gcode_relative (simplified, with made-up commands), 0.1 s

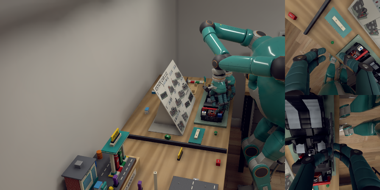R 286 34 886, -8 2 -100, -96 25 9, 0, tips 0 -7 145, 12 7 146, -12 7 146. L 391 283 972, 0 0 -100, 42 -91 0, 34, tips 0 26 145, 12 -25 146, -12 -25 147. Base. Camera 640 1535 1688, 8 -89 -46, -100 -6 -6

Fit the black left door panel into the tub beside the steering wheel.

T1 G91 G1 X3.2 Y-0.3 Z-4.9 A0.0 B0.0 C0.0 S0.2
T2 G91 G1 X0.0 Y0.0 Z0.0 A0.0 B0.0 C0.0 S34.4
